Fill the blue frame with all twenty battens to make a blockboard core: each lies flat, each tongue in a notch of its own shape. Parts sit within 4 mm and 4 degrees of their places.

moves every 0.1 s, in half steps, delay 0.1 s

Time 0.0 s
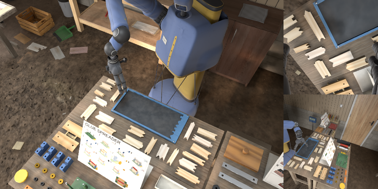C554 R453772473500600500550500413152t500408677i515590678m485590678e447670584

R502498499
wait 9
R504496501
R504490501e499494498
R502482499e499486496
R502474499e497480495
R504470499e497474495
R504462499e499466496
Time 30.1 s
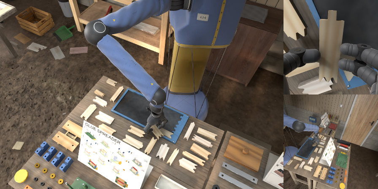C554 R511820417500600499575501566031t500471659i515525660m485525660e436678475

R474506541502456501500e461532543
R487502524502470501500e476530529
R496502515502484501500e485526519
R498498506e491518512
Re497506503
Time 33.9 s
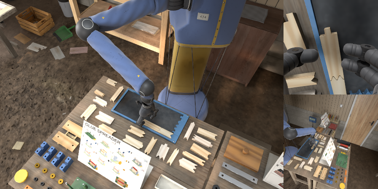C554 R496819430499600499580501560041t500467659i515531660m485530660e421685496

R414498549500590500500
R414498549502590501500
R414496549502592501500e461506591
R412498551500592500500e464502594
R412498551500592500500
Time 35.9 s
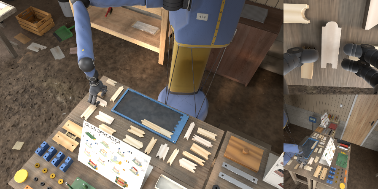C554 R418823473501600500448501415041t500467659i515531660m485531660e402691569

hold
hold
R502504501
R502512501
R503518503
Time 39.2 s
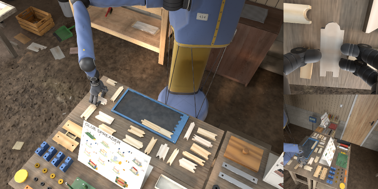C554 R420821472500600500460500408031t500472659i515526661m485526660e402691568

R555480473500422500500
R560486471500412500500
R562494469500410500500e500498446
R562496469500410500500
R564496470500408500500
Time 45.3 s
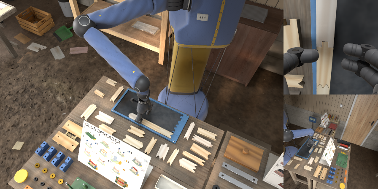C554 R498819434500600499550501587040t500468658i515531660m485531660e422685493

R633496470500498500500e580506395
R630498471e587504399
R633498470498496499500e590506404
R631498469e596512412
R633496468e599510417
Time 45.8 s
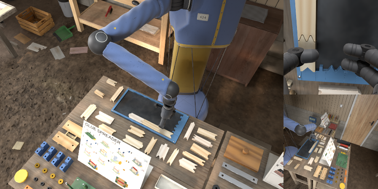C554 R535819425499600499548501588040t500468658i515531660m485531660e446687464

R633500470501498498500e606514421
R631502469
R626504470498498499500
R626504472
R616508476500498500500e599516454
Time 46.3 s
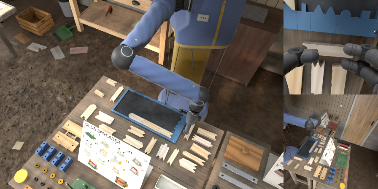C554 R575820415499600499546501589040t500468658i515531660m485531660e483692439

R599508479e589510464
R576506481498498499500
R551504489
R531498494
R513500499
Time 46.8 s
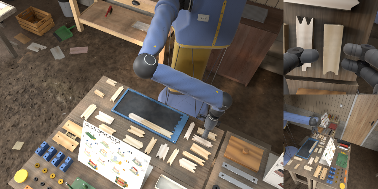C554 R596822409499600500545501589040t500468658i515531660m485531660e501694432

R506498502
hold
hold
hold
R501504502
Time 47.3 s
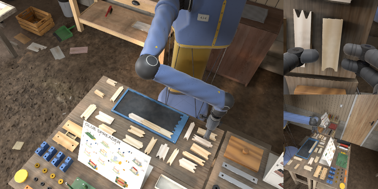C554 R597823409500600499545501589040t500468658i515531660m485531660e501694432

R501512502
R503520503
R503524503
R501522502
R501516502
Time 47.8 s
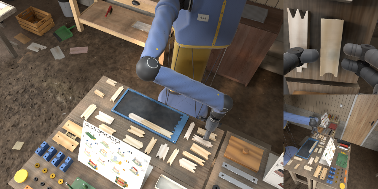C554 R597828410500600500545500589040t500468658i515531660m485531660e502697432

R501510502
hold
hold
hold
Rt500505500i500495500m500495499
R502500501
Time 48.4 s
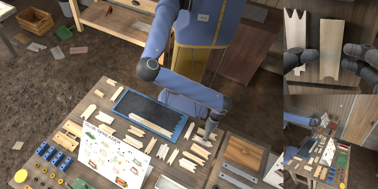C554 R597830410500600499545501589040t500468658i515530660m485530660e502699432

Ri500495500m500495500
R501498502t500503500i500495500m500495500
Rt500499500i500499500m500499500
Rt500501499i500498499m500498499
Rt500504498i500497498m500497498
Rt500505497i500496498m500496498
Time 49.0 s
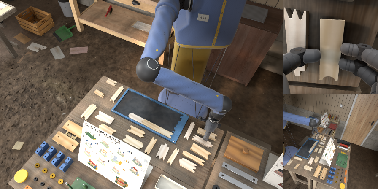C554 R597830409500600499545501589032t500472658i515526660m485526660e502699432

Rt500507497i500495498m500495498
hold
R501494502
R501490502
R502482501
R504476501
R499470504
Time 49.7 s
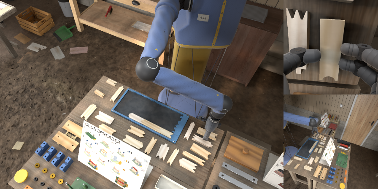C554 R597827409500600499545501589031t500472659i515526660m485526660e502697432

R490466506e487474503
R472466511
R443468520
R414474528
R389480534500502500500
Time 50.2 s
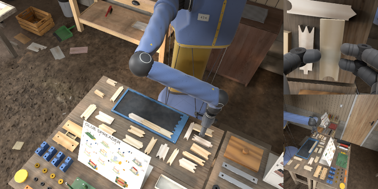C554 R584819413500600499545501589031t500472659i515526660m485526660e488691437

R379488540e388488555
R376494543502502501500
R376496543e386490571
R377498541e388492577
R377496539502502501500e390494584
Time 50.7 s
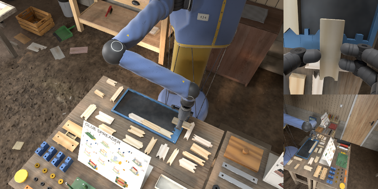C554 R550818424500600499546501589031t500472659i515526660m485526660e456687455

R375498541e397494590
R374498543499502502500e401496598
R377498541499502502500e406500601
R377496541e413500607
R375498541502502501500e417498616
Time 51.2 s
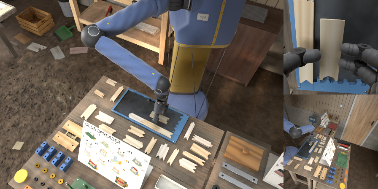C554 R513818436500600499548501588031t500472659i515526660m485526660e428686484

R377500541e427500615
R377500541499502502500e432504620
R377504541499502502500e441508619
R377508539e452504616
R387510536499502502500e461508605
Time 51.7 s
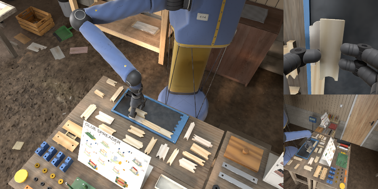C554 R482819446500600499549500587031t500472659i515526660m485526660e413686511

R400510533e469510593
R418508528e478508573
R440506521e486506552
R463502513499502502500
R481498507
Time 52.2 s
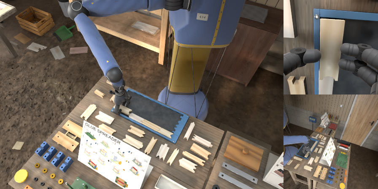C554 R457822453500600499550501587031t500472659i515526660m485526660e405688536

R495496505
hold
hold
R502498501
hold
hold
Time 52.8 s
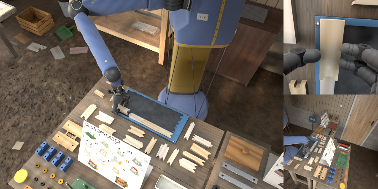C554 R456822454500600499550501586031t500472659i515526660m485526660e405688537

R504502501
R504506501
R504510501
R504508501
R505502497
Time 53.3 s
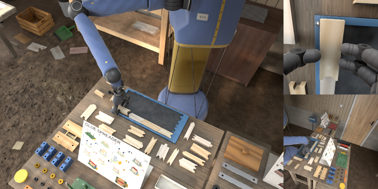C554 R457825454499600499550501586031t500472659i515526660m485526660e405689535

R508496494
R512494495
R511496497
R509496498
R504498501
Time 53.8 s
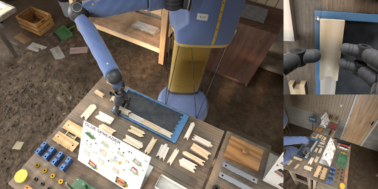C554 R458825452499600499550501586031t500472659i515526660m485526660e406689533

R501500502
R501504502
R502506501
R502508501
R501510502
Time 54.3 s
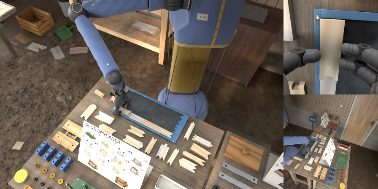C554 R458826452500600499550501586031t500472659i515526660m485526660e406689532

R501508502
R501502502
hold
hold
Rt500505498i500496499m500496499
Rt500502500i500499500m500499500
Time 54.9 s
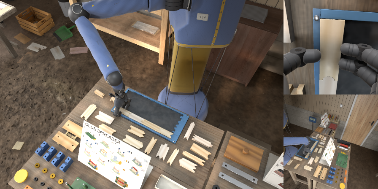C554 R458829452499600499550501586031t500472659i515526660m485526660e406690531

Rt500499500i500501500m500501500
Rt500497500i500502500m500502500
Rt500496500i500504500m500504500
Rt500498500
hold
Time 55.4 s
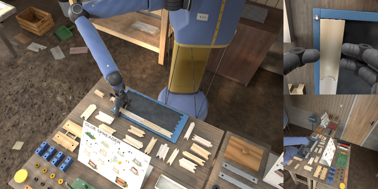C554 R458829452500600499550501586036t500469659i515528660m485528660e406690531

hold
hold
hold
R502488501t500503500i500499500m500499500
R502478501t500505499i500498499m500498499
R507466498t500504500i500496500m500496500
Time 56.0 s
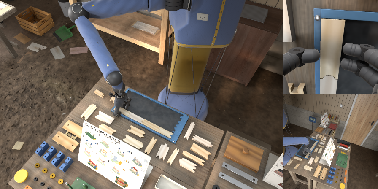C554 R458826452500600499550501586035t500471658i515529660m485529660e406689532

R517460492t500501500i500499500m500499500
R539464477t500502499i500498499m500498499e508486463
R561474458t500499500i500499500m500499500e520484433
R580484441502500501500t500501499i500497499m500497499e533488399
R595494432t500499500i500499500m500499500
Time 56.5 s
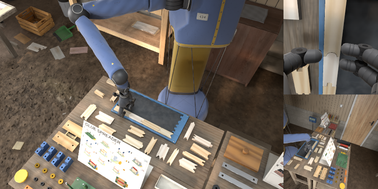C554 R471819443500600499550501586030t500473658i515526660m485526660e410686518

R602496428t500502499i500498499m500498499
R604496429t500500501i500500501m500500501
R602496428t500502500i500498500m500498500e563500389
R602498430t500499501i500501501m500501501
R602496428t500500501i500500501m500500501
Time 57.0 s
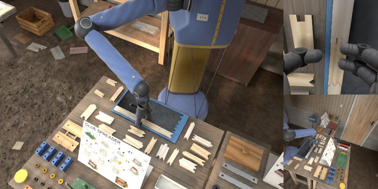C554 R499819422499600500551500586028t500474658i515524660m485524660e427685486

R602496428e573506406
R602496428e576502409
R603496426e582504412
R600498428e584508419
R602498428i500500499m500500499e587514422
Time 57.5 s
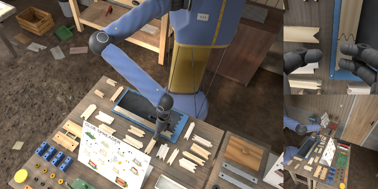C554 R527819401500600500550500586028t500474659i515525661m485525661e451686460

R602498428e592514428
R602500428e597512431
R599504432
R597508433
R590508437
